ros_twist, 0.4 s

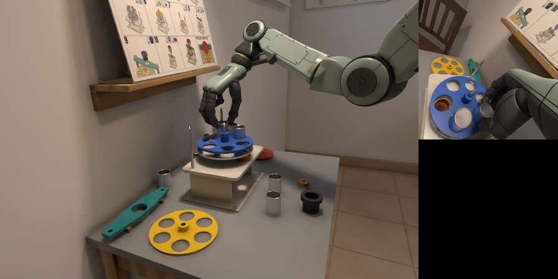R 593 -330 187, 3 1 -100, 86 50 3, 27, tips 18 33 148, 31 79 150, 7 79 149, -14 51 67. Camera 500 439 397, 17 -93 -32, -99 -15 -6

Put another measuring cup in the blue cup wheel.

twist: {linear: {x: 0.001, y: -0.001, z: -0.024}, angular: {x: 0.00, y: 0.00, z: 0.00}}
gripper: {position: 0.012}
thumb: {thumb_x: 0.000, thumb_y: 0.000, thumb_z: 0.000}
index: {index_x: 0.000, index_y: 0.000, index_z: 0.000}
middle: {middle_x: 0.000, middle_y: 0.000, middle_z: 0.000}
ring: {ring_x: 0.000, ring_y: 0.000, ring_z: 0.000}
